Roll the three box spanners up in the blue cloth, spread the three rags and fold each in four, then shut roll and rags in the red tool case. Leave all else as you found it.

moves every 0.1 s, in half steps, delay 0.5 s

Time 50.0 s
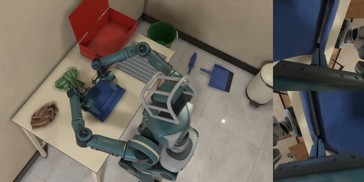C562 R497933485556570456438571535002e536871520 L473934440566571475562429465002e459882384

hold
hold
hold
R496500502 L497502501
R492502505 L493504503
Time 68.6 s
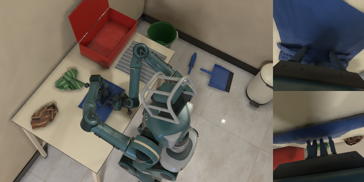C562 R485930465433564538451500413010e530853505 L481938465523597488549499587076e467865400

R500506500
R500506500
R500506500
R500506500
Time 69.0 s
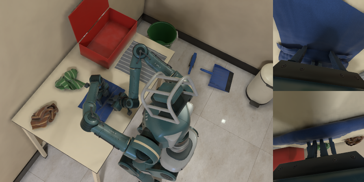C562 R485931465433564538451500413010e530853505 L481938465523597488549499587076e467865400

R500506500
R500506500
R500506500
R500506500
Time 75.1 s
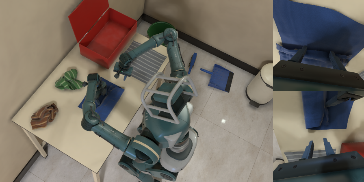C562 R505921501491600498406492534036e574859538 L477938467523597488549499587076e467867401

hold
hold
L504500498
L508500495
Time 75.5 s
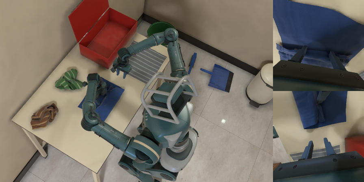C562 R504921504495599491413500549036e575859538 L477938467523597488549499587076e467866401

L508500495
L508500495
L507500497
L507500497
L508500495
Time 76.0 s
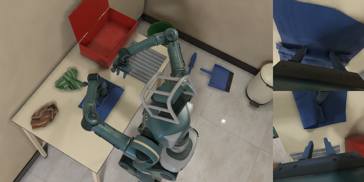C562 R504921504495599491413500549036e575859538 L478938467523597488549499587076e467866401

L508500495
L508500495
L508500495
L508500495
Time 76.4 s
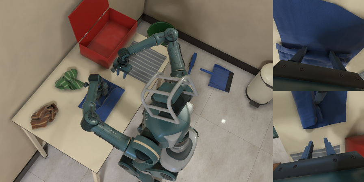C562 R504921504495599491413500549036e575859538 L479938466523597488549499587076e467866400

L505500496
L505500496
L508498495
L508496495
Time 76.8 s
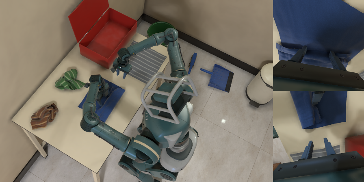C562 R504921504495599491413500549036e575859538 L481938465523597488549499587076e467865400

L508496495
L508496495
L508496495
L508496495
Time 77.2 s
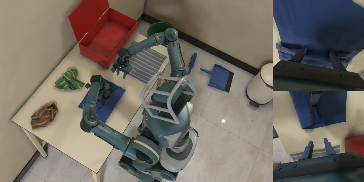C562 R504921504495599491413500549036e575859538 L482938464523597488549499587076e466865399

L508496495
hold
hold
hold
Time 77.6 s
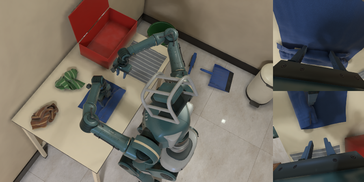C562 R504921504495599491413500549036e575859538 L484937463523597488549499587076e466864398

hold
L495494504499500502496
R499500502 L490486505499500502491
R496500502 L483480503502504504493e504482498
L478480500506510509495
R497500501 L473478494510518514500
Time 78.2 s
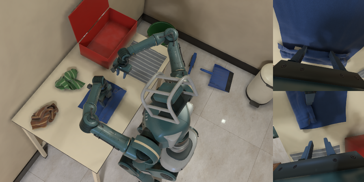C562 R504921504495599491413500549036e575859538 L485937462523597488549499587076e466863397

L468476491512522518492
R497500501 L464474489514524519500
L466476490514526519497
R496500502 L469484492512528515500
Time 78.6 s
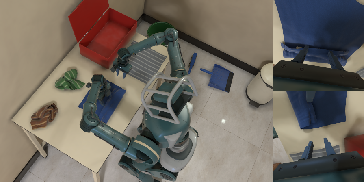C562 R504921505495599491413500549036e575859538 L483934463521597488550500586067e467861398

L472492491509530508497
L474498492505532503500
R497500501 L477504495502534501500
R496500502 L479506496502534501500
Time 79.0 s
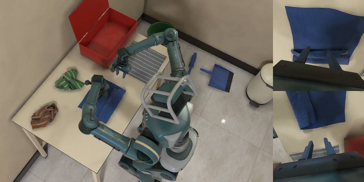C562 R503921505495599491413500549036e574859538 L476929461508600495563499578057e466856392

L476506496502534501495
R499500502498500499500 L476504496502534501500
R497502501 L477504495503534499500
R497502501 L479506496504536501500
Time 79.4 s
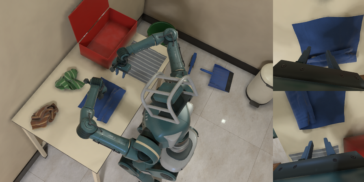C562 R503921505495599491413500549036e574859538 L470927460500600501579499561051e464855386

R497500501 L479506496503536502496
R496500502 L477504495502534501500
R494500501 L477506495503534499497
R484504499 L477506495503534499500
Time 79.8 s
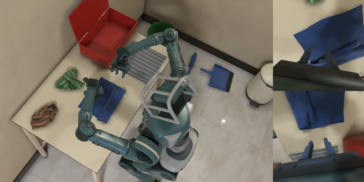C562 R502921506495599491413500549036e574860538 L465928459500600503593499538046e463858384

R471510497500502500497 L476504496502534501500
R453516495 L478504497503534502500
R438522493 L479506496503534502496
R428526489 L477506495503534499500
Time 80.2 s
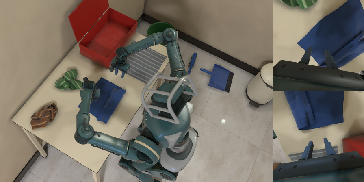C562 R502921506495599490413500549036e573860538 L460929458501600505599499511042e461861381

R426526490 L477506495503536499497e498506496
R424526491 L479506496502536501500
R430524490 L479504496502532501500
R457516493 L488502497502520501500
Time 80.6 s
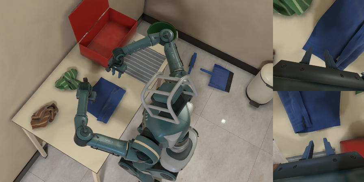C562 R495923506495599490413501550033e567860536 L455930457502600507599499485039e460864379

L497500498
hold
hold
R499512502 L499514502
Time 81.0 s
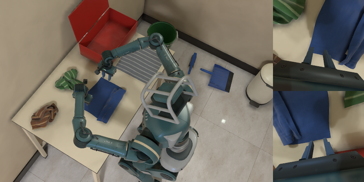C562 R479929504496599490413501550033e552864530 L450931456504600508591500459032e459865378

R499526502501498503500 L498528503501500498500
R498532499 L496534502
R500528500 L497530501
R500516500 L499518502
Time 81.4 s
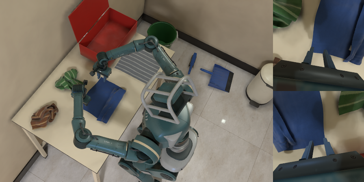C562 R474931503495599491413501550033e547865527 L448932455505600509587500451032e459866378

hold
R500500500
hold
hold
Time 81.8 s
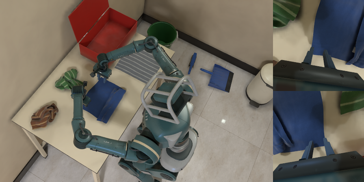C562 R473936503494599491413500549033e547867528 L448937455505599509587500451032e459869378

R498502499 L500502500
R498506499 L500506500
R500508500 L500508500
R500506500 L500506500
R500506500500500500497 L500506500
R500508500500500500509 L500508500
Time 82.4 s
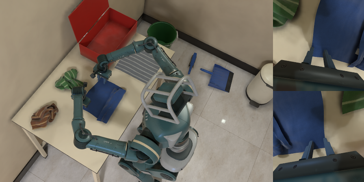C562 R473938503494599491413499549033e546868528 L448939456505599509587500451032e459870378

L500508500
R500508500500500500495 L500510500498500499495
R503508499 L503508499
R504508498500500500492 L504508498500500500493
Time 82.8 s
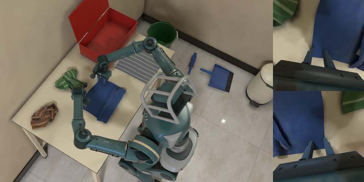C562 R473939503494599491413499549033e546869528 L448940456505599509587500451032e459871379

R507508497 L505508496
R507508497498500499494 L505508496500500500494
R507508497 L505508496
R506508499501498498495 L505508496500500500495
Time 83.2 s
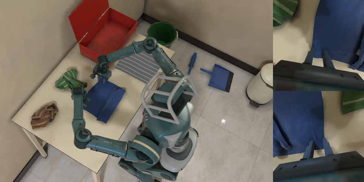C562 R473939503494599491413499549026e546869528 L448940456506599509587500451027e459871379

R507508497 L508508495
R507508497500500500495 L505508496498500499495
R509508497498500499495 L506508494498500499495
R509508497 L506508494
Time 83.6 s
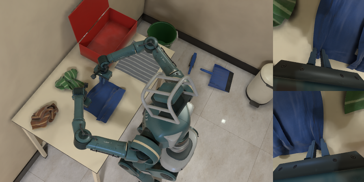C562 R474939502494599491413499549015e547869528 L449940455505599509587500451015e459871378

L505508496
hold
hold
hold
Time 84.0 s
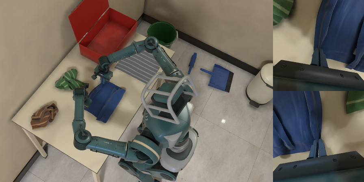C562 R475938502493599491413499549004e547869529 L450940455505599509587500451002e459871377

hold
R507496497502502501500 L505494496502500501500
R512482496503502502500 L512482493502500504500
R515476495502502504500 L514472493504500505500
R514472493503500507500 L515472491503500507500
R518474490503500507500 L517474489503500507500
R519476489504500505500 L519478489504500505500
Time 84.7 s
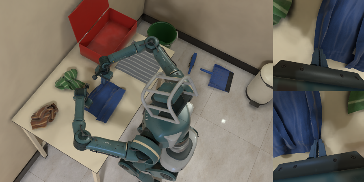C562 R476938501494599491413499548004e548868529 L451940454505599509587500451002e458870377

R522482488504500505500 L522480488504500505500
R525486488504500505500 L523484486503500507500
R528490487503500507500 L526488486503500507500
R526492486503500507500 L527494484501500506500
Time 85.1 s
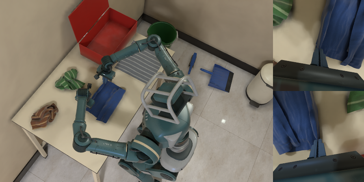C562 R479934500490599493413495549003e552865530 L453935453501599512587505451002e459867373

R527494484504500505500 L527494484502500504500
R529494485504500505500 L527494484504500505500
R529494485502500504500 L527496484504500505500
R529496485502500504500 L527496484503500507500
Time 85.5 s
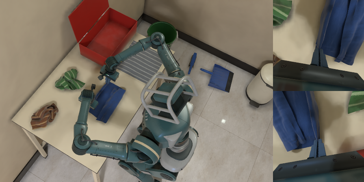C562 R483929497486599496413490549003e556862532 L458931450496599515587511451002e459864368

R527496484504500505500e517488504 L528496483501500506500
R529496485504500505500e517490504 L528498483502500504500
R529500485502500504500e515490503 L528500483502500504500
R529502485502500504500e516496505 L527502484502500504500
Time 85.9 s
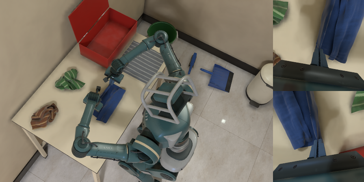C562 R489927493481598499414484549003e561860534 L464929446492598517586515451002e459862364

R529502485502500504500e514498504 L529502485502500504500
R530502484 L530502484502500504500e505488496
R530502484501500503500 L528502483501500503500
R529502485502500504500 L528502483501500503500
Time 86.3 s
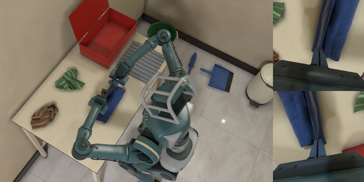C562 R496926490477597501415480548003e565859535 L471928443488597519585520452002e460860361

R529504485502500504500 L530506484502500504500
R529506485 L527506484502500504500
R529508485502500501500 L527508484
R529510485 L527510484
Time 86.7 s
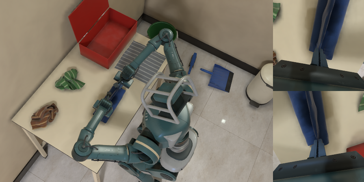C562 R502927486475597503415477548003e567858536 L477928439485597521585524452002e460858359

R529512485 L528514483
R529512485 L528514483
R529512485 L528512483
R528512487 L526512486
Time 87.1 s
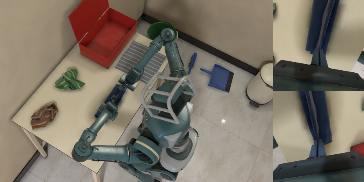C562 R508928483472596504416474548003e570858536 L483929436482596523584527453002e461858359

R517508492e498496499 L515508491
hold
hold
hold
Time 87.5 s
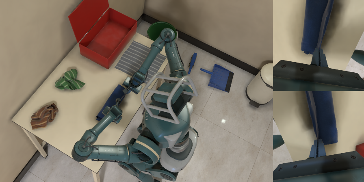C562 R514930479471596504416473548003e570859537 L490932432482596523584527453002e460858359

R503504499498500496500 L501506498496500495500
R507510497494500491500 L505510496494500491500
R507514497493500488500 L505512496494500491500
R507514497495500490500 L507512497494498491500
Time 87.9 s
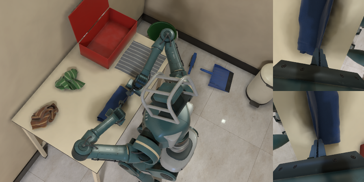C562 R518932477472596504416473548003e569858537 L493933430482596523584527453002e460859360

R507512497495500490500 L506514494494498491500e499502504
R507510497495500490500 L506512494494500491500
R504508498 L504506498
hold
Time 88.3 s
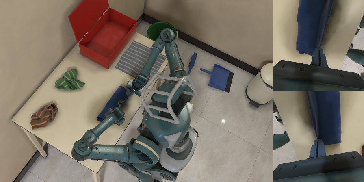C562 R519933477474597502416477548003e570859537 L494934430486597521585523452002e460860360

hold
hold
hold
R502500501500500500511 L500502500500500500512
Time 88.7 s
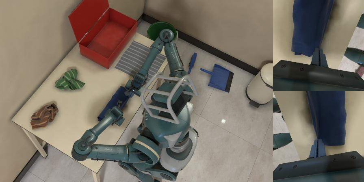C562 R520935476482598498414485549003e569861537 L495937429492598516586515452002e460861361

hold
L500500500
hold
hold
hold
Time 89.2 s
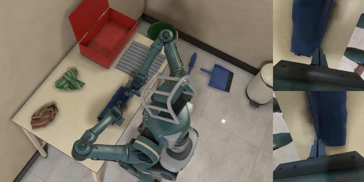C562 R520936476483598498414486549004e568861537 L495937429493598516586514452003e460861361

hold
hold
R508500495496500495500 L508500495498500496500
R515500491495500490500 L515502491494500491500
